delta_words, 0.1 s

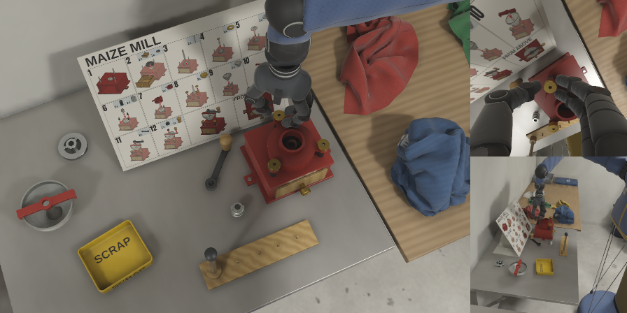R 81 1068 563, -1 100 0, 97 1 -25, 25, tips 0 -24 177, 15 22 178, -15 23 178. Base. Camera 1213, -1 92 40, 100 1 0

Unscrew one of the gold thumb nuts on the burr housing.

R right 1 down 1 cw 25 open 1t500500500i500501500m500501500 B500500500
